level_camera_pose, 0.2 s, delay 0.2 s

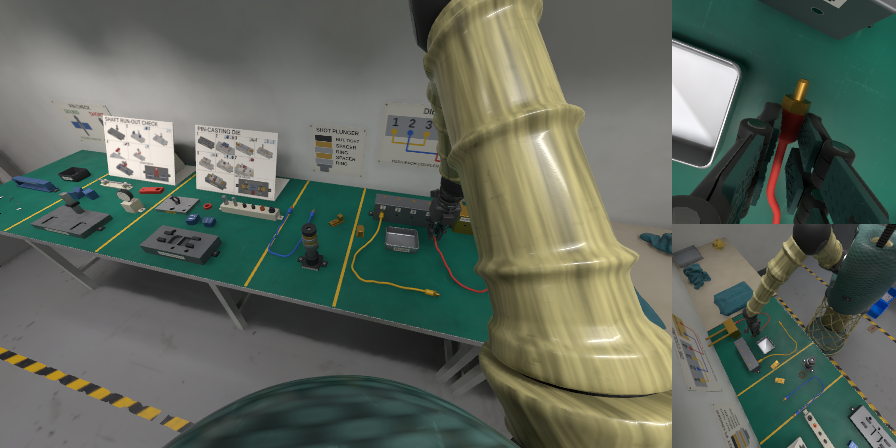R 358 600 601, 3 99 10, 99 -2 -11, 15. Base. Camera 673, 0 68 73, 100 0 0
R589650400503599510599498489015 B500500500

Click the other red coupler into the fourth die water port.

R590654409501600500597499475000
